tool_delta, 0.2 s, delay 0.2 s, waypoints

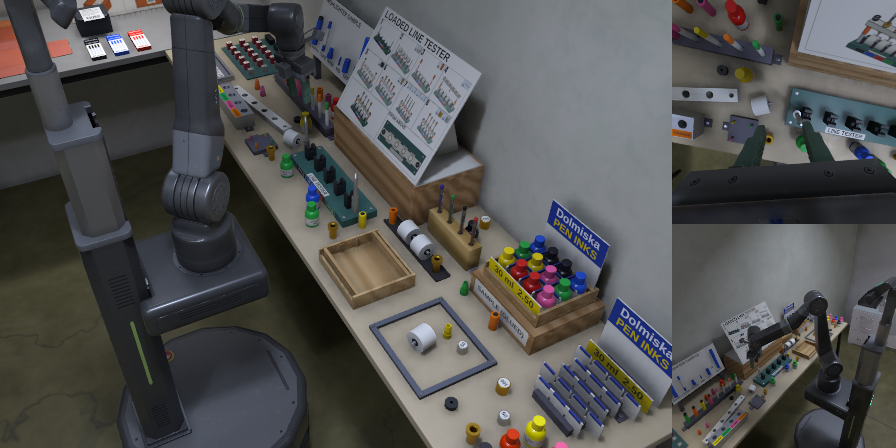R -103 890 1567, 10 99 9, 69 -1 -73, 46. Base. Camera 1088, 0 65 76, 100 1 0

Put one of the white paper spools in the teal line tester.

R495450580502503493500 B500499500
